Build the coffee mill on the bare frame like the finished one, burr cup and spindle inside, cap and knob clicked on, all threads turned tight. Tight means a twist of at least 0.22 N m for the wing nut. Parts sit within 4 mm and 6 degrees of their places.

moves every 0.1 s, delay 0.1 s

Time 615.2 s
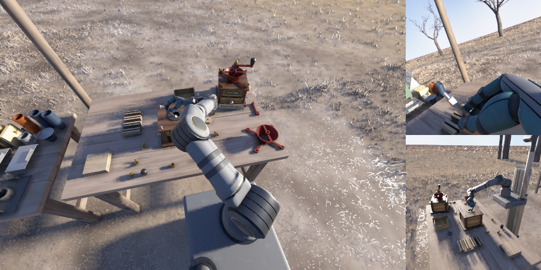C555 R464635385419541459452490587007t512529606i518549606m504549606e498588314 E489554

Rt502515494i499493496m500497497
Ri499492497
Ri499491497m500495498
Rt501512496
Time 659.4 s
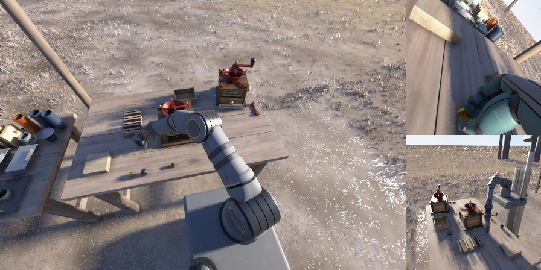C555 R425681362497600501408497540009t513527604i519548605m504549605e508590322 E489554

R501482504500502500500
R502465509500504500500
R505449519500507500500
R509446527500508500500
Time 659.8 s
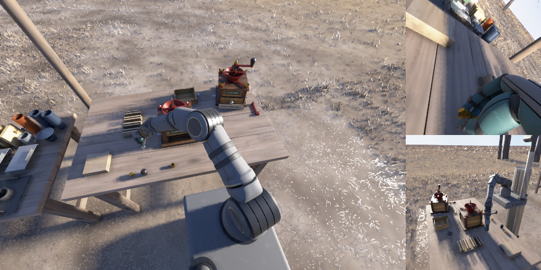C555 R425674364497600501410497543009t513527604i519548605m504549605e509587322 E489554

R513446535501508500500e516485501
R517448539500508500500
R523452542500509500500
R527454543500509500500
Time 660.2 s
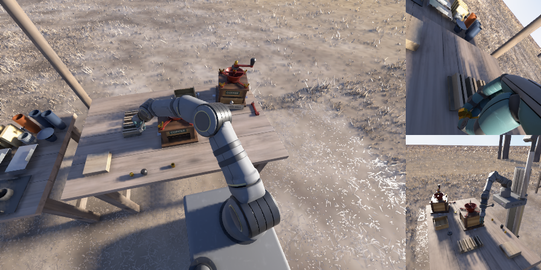C555 R431653378498600502415497553009t513527604i519548605m504549605e515581322 E489554

R531458543500509500500t503518494i498490496
R535460542500508500500
R539463541501508500500
R542465540501508500500
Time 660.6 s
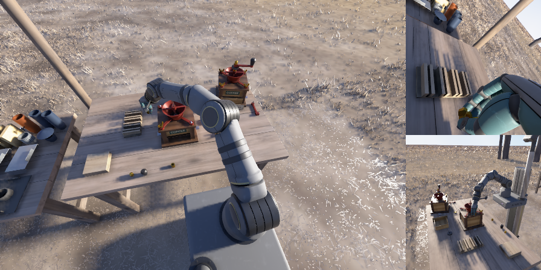C555 R441640391498600502420497560009t514528605i518549605m504549605e519580323 E489554

R546469538500509500500
R549473536500509500500
R554479534500509500500
R557486531500508500500
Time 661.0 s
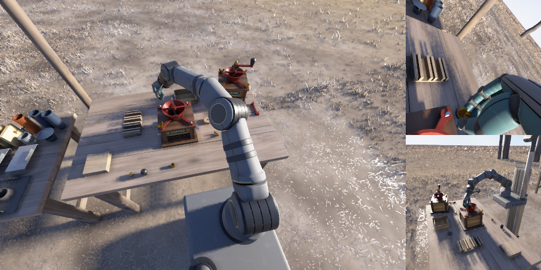C555 R457630404498600503427497569009t514528605i518549605m504549605e524579324 E489554

R559497526500508499500
R558509520500508499500
R550524512500508499500
R540535506500508500500
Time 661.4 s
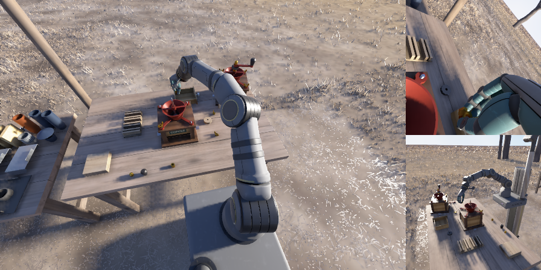C555 R477630413499600503434497575009t514528605i518549605m504549605e533578325 E489554

R525539502500506500500t500518493
R513536501500504500500
R504524500
R501511499500501500500
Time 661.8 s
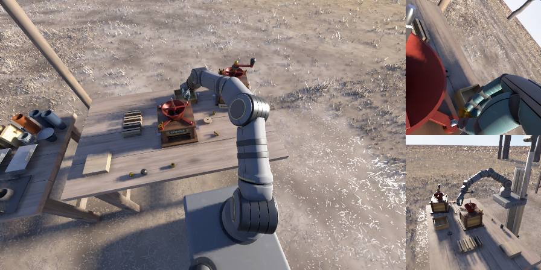C555 R485643414499600503440497580009t513528604i518549605m504549605e538577325 E489554

hold
hold
hold
R500501500501498500500
R500503500501497500500
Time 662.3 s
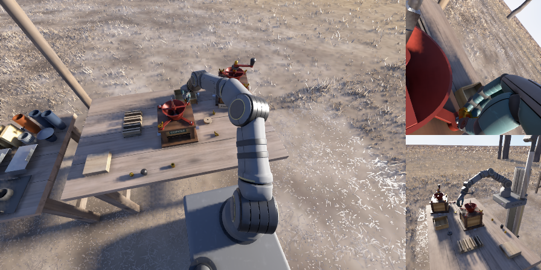C555 R485644414499600503440497580009t513528604i518549605m504549606e538578325 E489554

R500505500
R500505500
R500504500
hold
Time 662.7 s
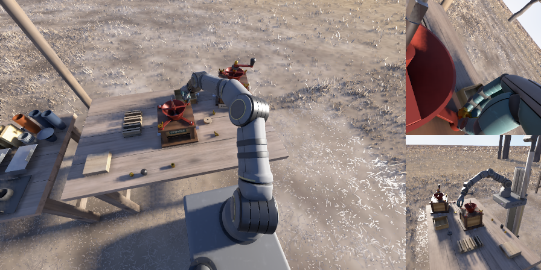C555 R485645414499600504438496579009t513527604i518549605m504549605e539579326 E489554

hold
Rt501509497i499494498m500497499
Rt500501500i500500501m500500501
Rt500499500i500501500m500501500
R501498500t500499500i500502500m500502500
R501487500500501500500t500499499i500502499m500503499
R501472499500503500500t500498500i500503500m500503500
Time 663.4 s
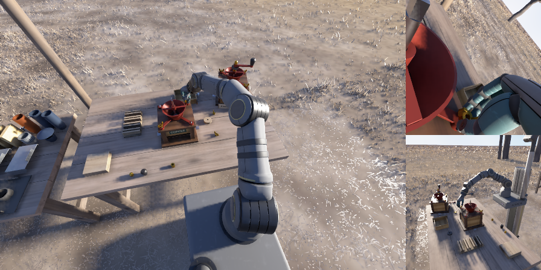C555 R485646414499600504438496579013t514525605i518550606m504550606e539579326 E489554

R500455495500508500500t500492500i500509500m500510500e497478486
R501446489500514500500t499493500e494469478
R503447479500517500500
R507454470500518500500
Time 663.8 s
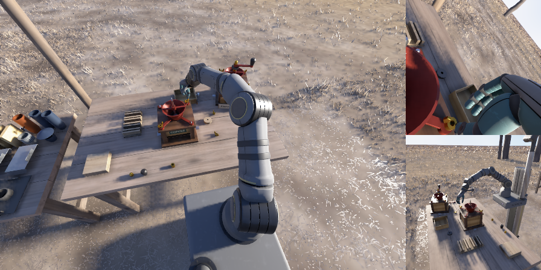C555 R485633412499600504445496583026t513519605i518558606m503558605e538572321 E489554

R513470463500517500500
R520486460499516500500
R527506460499517501500
R533521461499518501500
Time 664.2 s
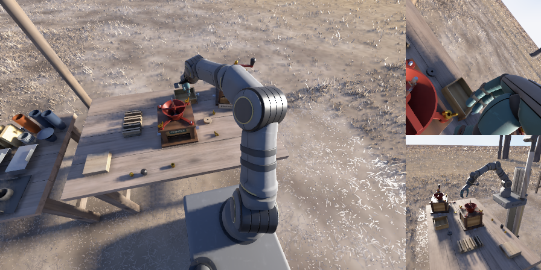C555 R489621400500600504464496593030t513518604i518560606m503561605e536558307 E489554

R537534466499520500500
R539541471499520500500
R539545478499520500500
R539548483499520500500
